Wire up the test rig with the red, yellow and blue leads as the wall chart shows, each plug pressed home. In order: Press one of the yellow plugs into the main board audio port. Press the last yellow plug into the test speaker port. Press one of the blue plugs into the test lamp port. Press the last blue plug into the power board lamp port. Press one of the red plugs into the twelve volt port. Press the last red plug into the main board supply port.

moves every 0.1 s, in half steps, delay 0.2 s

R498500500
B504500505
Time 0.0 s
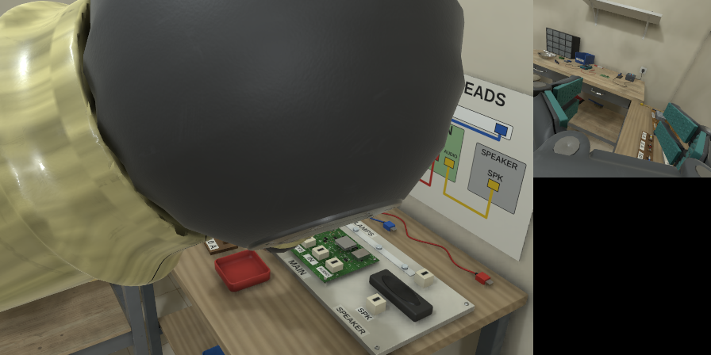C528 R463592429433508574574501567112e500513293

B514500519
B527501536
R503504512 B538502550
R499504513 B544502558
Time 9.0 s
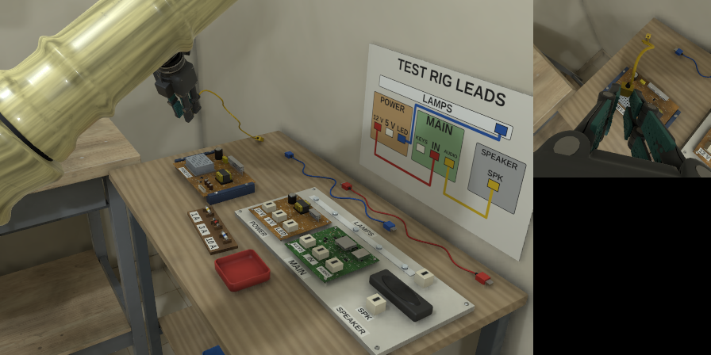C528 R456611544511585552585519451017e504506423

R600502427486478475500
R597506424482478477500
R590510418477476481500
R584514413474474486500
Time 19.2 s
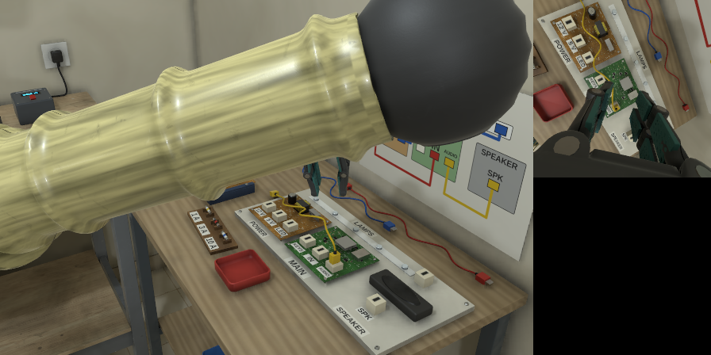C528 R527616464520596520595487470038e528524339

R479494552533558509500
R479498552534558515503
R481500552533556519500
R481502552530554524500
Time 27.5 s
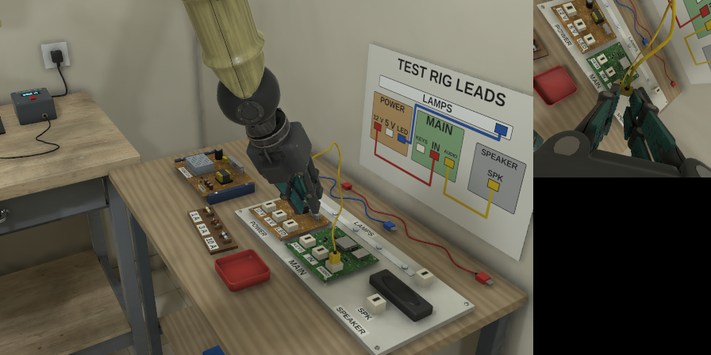C528 R516612439537589528591472470017e458453383

R557504479464450513500
R558508486466452520500
R561518488467452524500
R561532490471454525500
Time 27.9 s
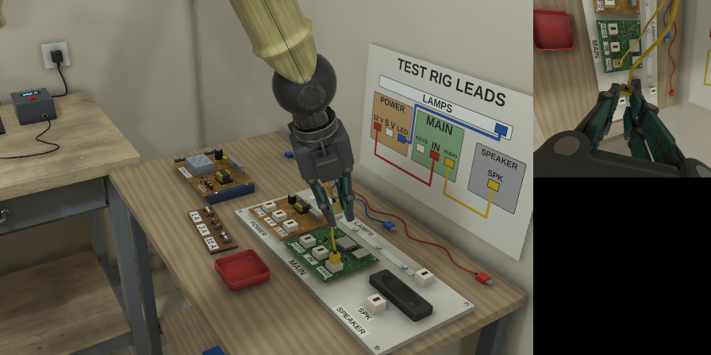C528 R528613432522596516596476514017e456455394

R551562490480464521500
R535590490489476515500
R519590492496488507500
R507574494
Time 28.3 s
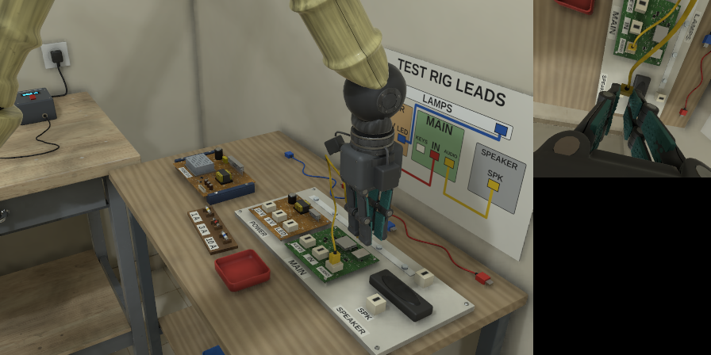C528 R540624430502600501589498546017e470465404

R498548499
R496526499
R498512499
hold
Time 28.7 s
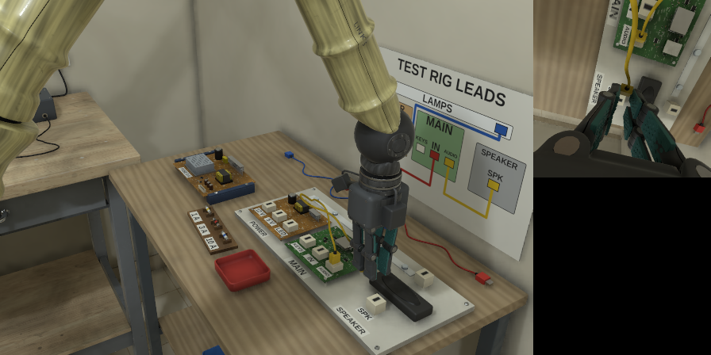C528 R542638429500600500587500549017e484476408

hold
hold
hold
hold
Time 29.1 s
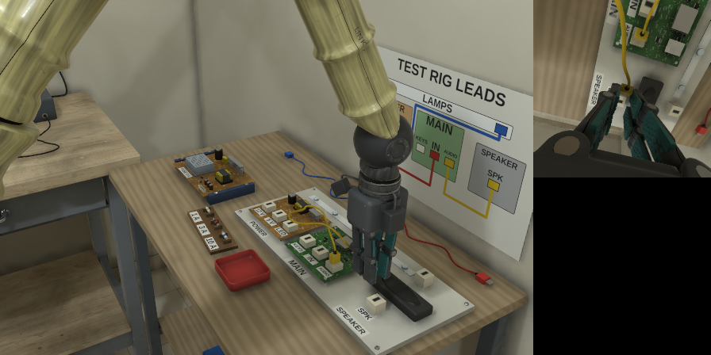C528 R542639428500600500587500549017e485477408

hold
R501504496500500500508
R504510491
R506518488
R504524491
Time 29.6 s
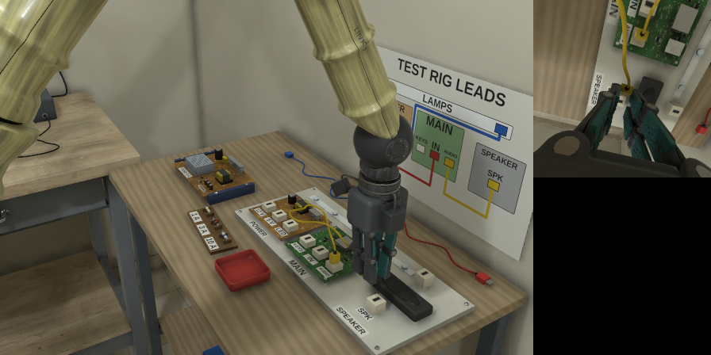C528 R542640428500600500587500549017e485477408

R501522494
R500518498
R500514498
R500510498
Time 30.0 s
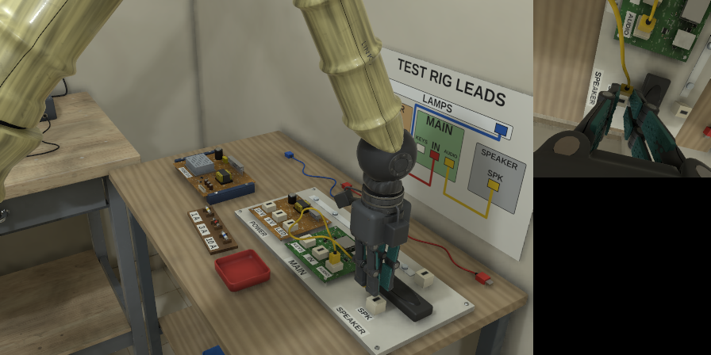C528 R543644426500600500587500549017e489480408

R501504498
R503500495
R502496491
R504494491
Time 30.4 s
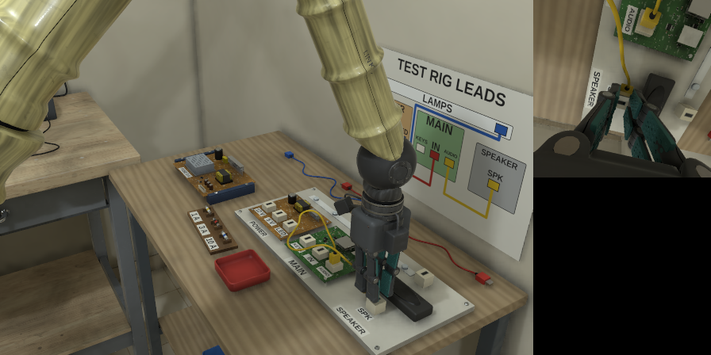C528 R544647426500600500587500549017e491481408

R504494489
R504494489
R504496491
R504498493
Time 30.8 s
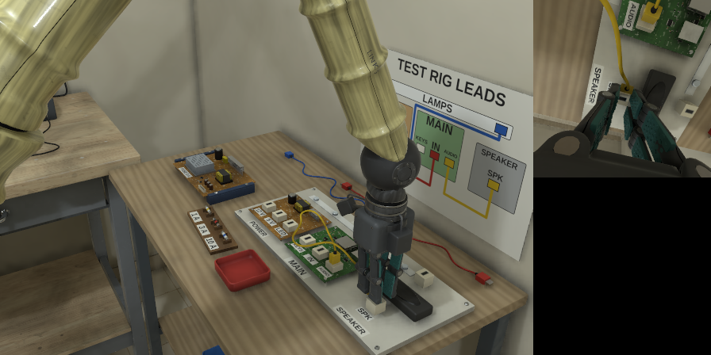C528 R544646424500600501587500549018e491481406

R503498493
R503498493
hold
R500496498498500499490
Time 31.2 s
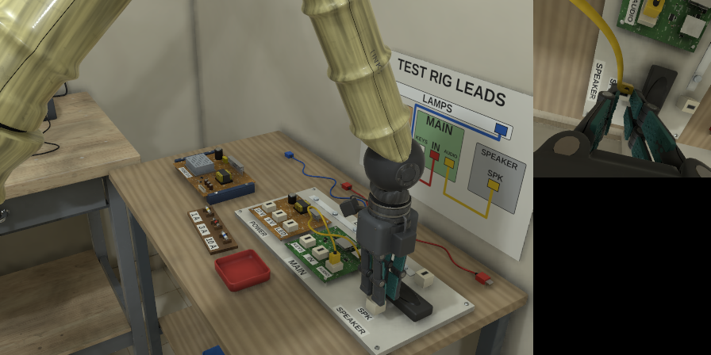C528 R545646423500600501587500549018e491481405

R498490500
R498484500
R501484496
R506490488
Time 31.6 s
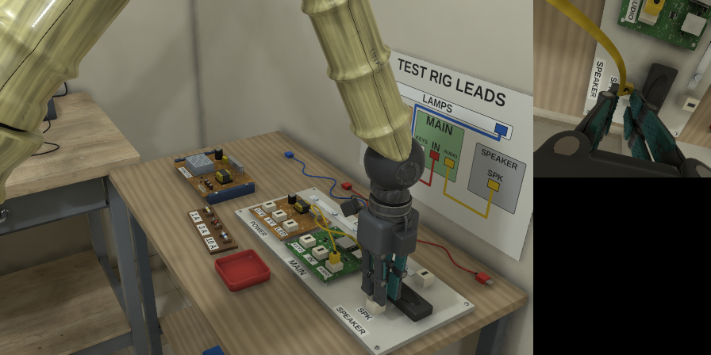C528 R545645422500600500587500549017e490480406

R507496486
R506500488
R503500493
hold
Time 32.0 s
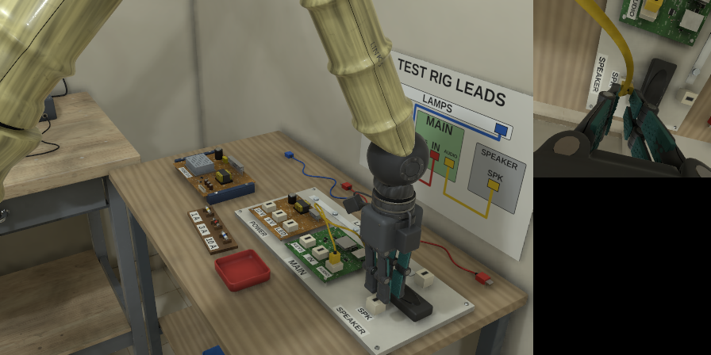C528 R547643420500600500587500549017e490479404

hold
R500502502498500499500
R500504502
R500506502498500499500
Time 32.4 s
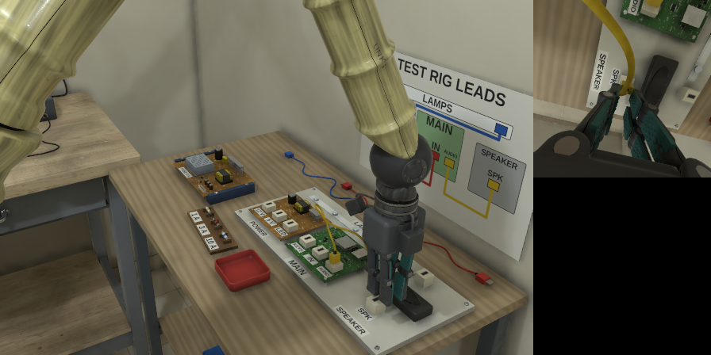C528 R547643419500600500587500549017e490479404

R500508500
R498512500
R498514500
R498516500
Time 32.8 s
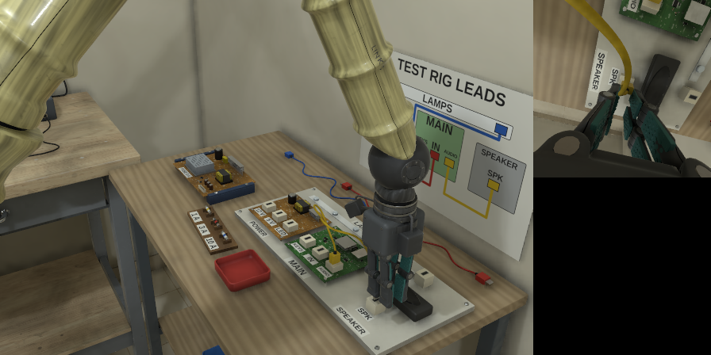C528 R547644419501600498587500549017e490480406

R498520500
R500524500
R500522500
hold
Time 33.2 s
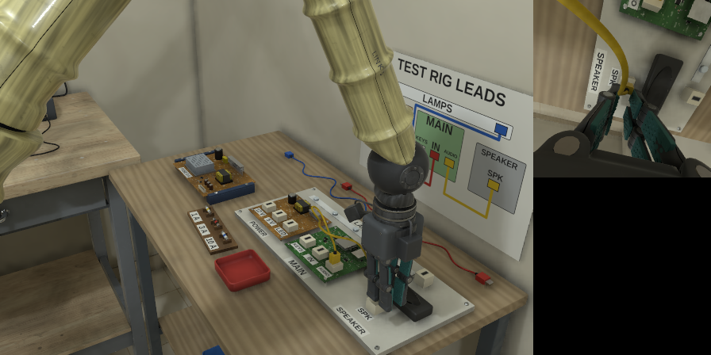C528 R547646419501600499587499549017e492482406

hold
R498514500
R498508500
R498502500
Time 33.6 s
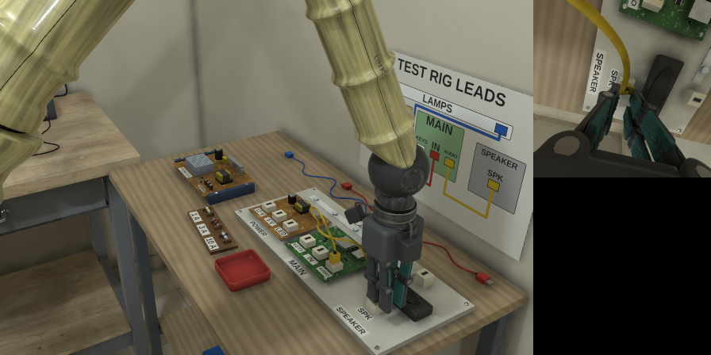C528 R547647419501600499587500549017e493482405

R500496500
hold
hold
R498496500500500500515
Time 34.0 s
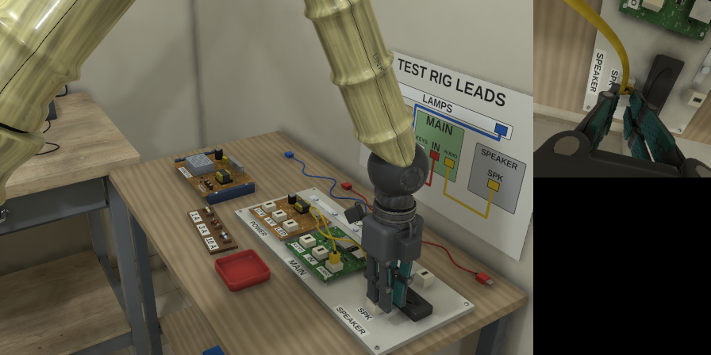C528 R547647419501600498587500549017e492482407

R498498500
hold
hold
hold
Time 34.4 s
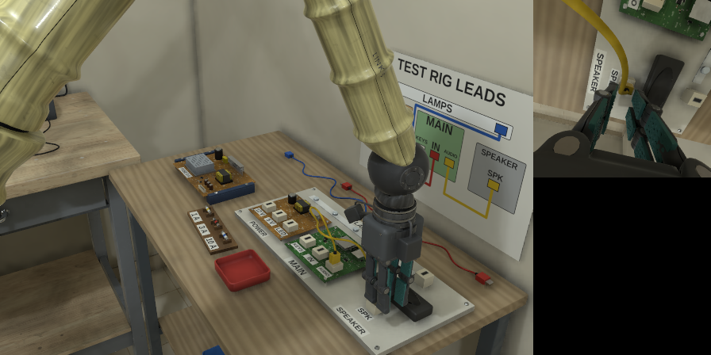C528 R547647419501600498587500549032e491482407

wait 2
R500480498
R500458498
R498430500e461458480
R497408503500500498500
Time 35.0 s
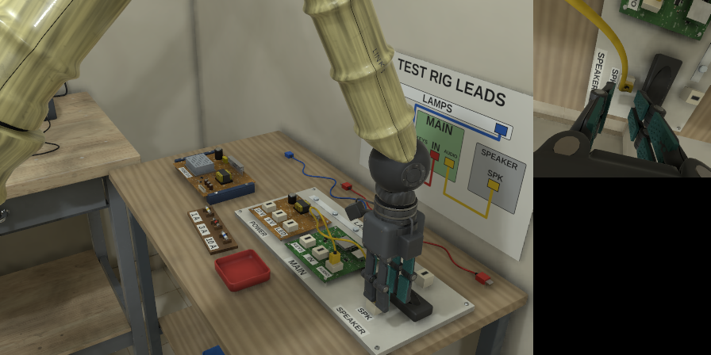C528 R548644419501600498587500549032e491481407

R503398514504500493500
R512402532509500486504
R523424556514500474500
R532452577520500464507
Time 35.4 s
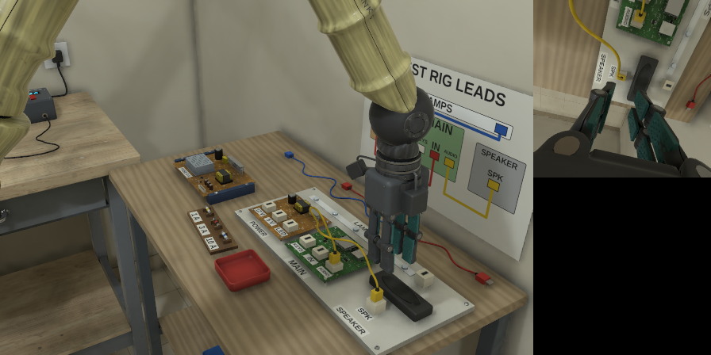C528 R548624422505600501587495549032e479470402

R538476592524500462500
R537490598520500461509
R530500604505502468500
R520508610489504478508
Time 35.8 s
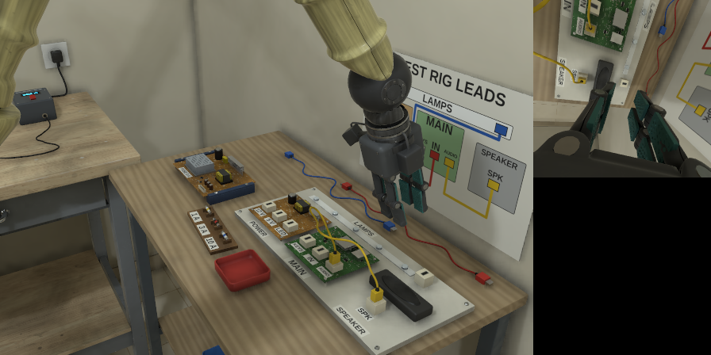C528 R556614439530594515582466546032e470464401

R507518609474506487500e421568689
R498524599466506496500e420586679
R496528587460508503500e432600658
R495532585454512507500e446614640
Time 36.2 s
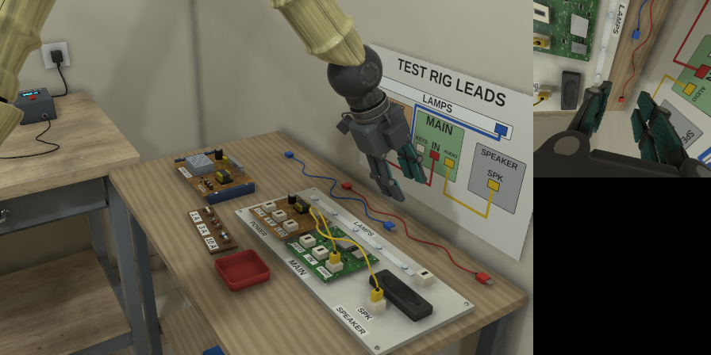C528 R560617461543590503579461548042e459473431

R494534588450512507500
R492538588448512508500
R496552579452510507500
R503568567459508508500
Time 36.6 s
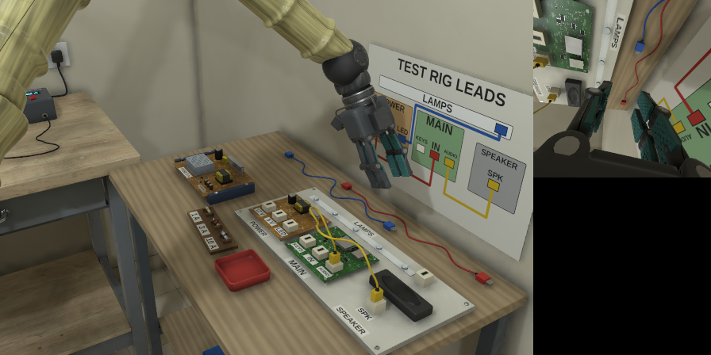C528 R559624480537587467584484551042e447498463

R512572542472506504500
R518570516
R516552500
R509530496
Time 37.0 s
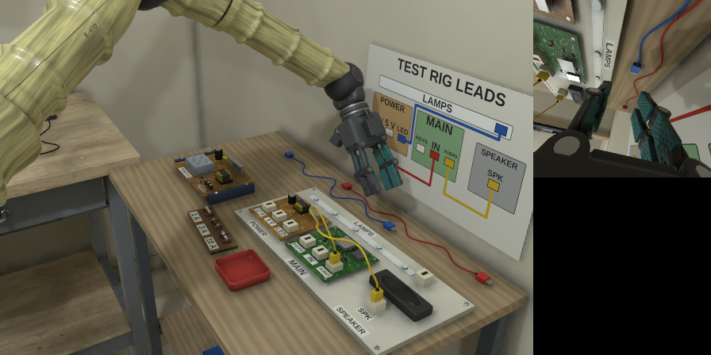C528 R561638492531576443588501548042e449528478

R503514497
R502506500
hold
hold
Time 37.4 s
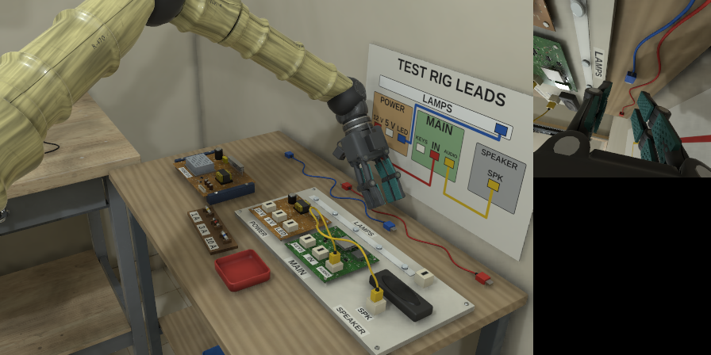C528 R562645492531577444588500548042e453535480

hold
hold
R503510497500500500495
R508522492500502500490
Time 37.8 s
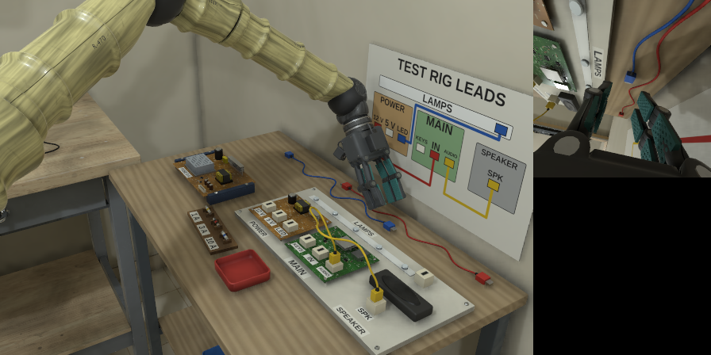C528 R563644492531577444588500548042e453535480

R512530489
R512532491
R508530490
R504526491
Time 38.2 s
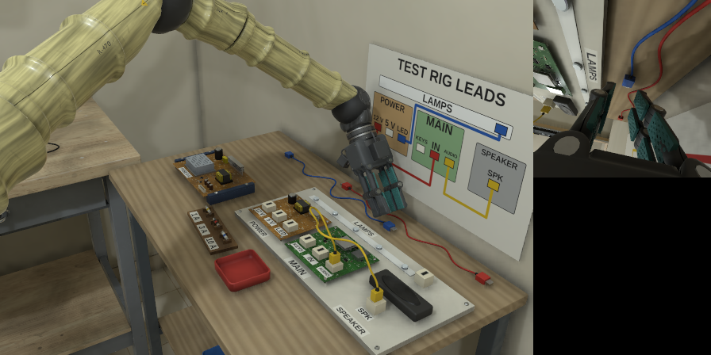C528 R565650490530577443588500547032e455538480

R503518495
R501510498
R500504498
hold
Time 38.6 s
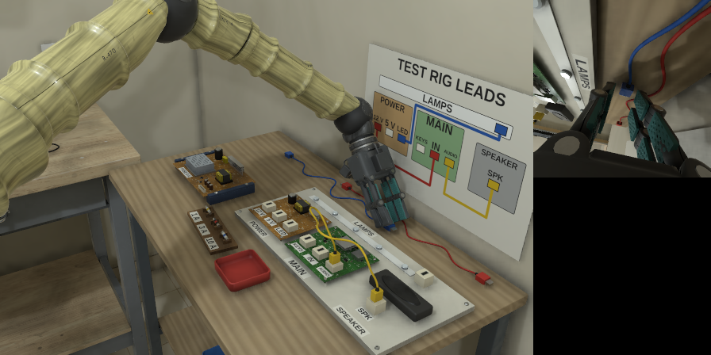C528 R566655489530577443588500547032e457542480

R498498500500500500468
hold
R500500500
hold
